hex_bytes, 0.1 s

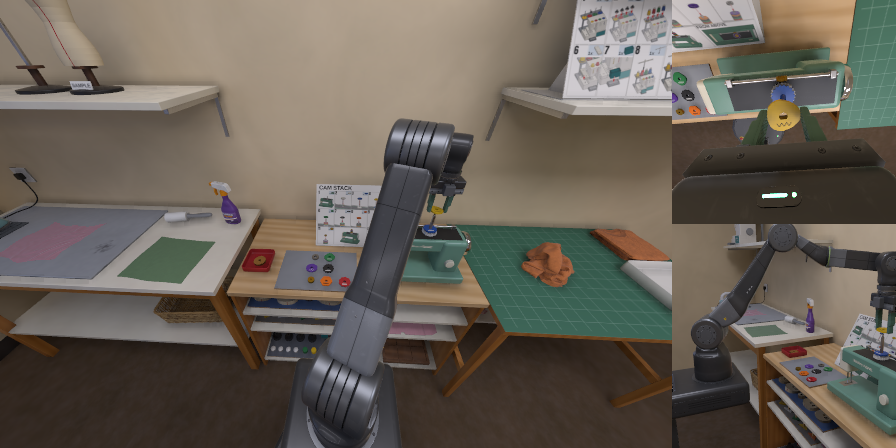R 365 454 672, 0 100 0, 100 0 -5, 46. Base. Camera 777, 0 62 79, 100 0 0

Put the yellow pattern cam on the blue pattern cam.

7FF800833800800800AB8800800800
